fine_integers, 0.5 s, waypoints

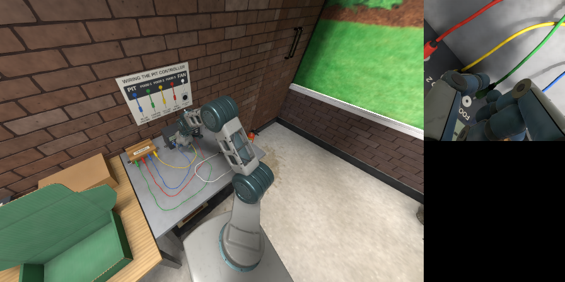R 669 58 54, 36 8 -93, -41 91 -8, 1, tips 0 -22 161, -16 0 125, 0 -1 146, 23 0 96. Base. Camera 15 132 738, 64 -27 -72, -39 -92 0
66875,5753,5429,-5938,27027,30,147,0,-2174,16094,-1612,0,12509,0,-127,14588,2280,0,9566,0,0,0

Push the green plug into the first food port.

67580,6466,5684,-4129,27459,-480,0,0,95,14967,-1904,0,12115,0,-1638,13383,2356,0,9888,38,1,3
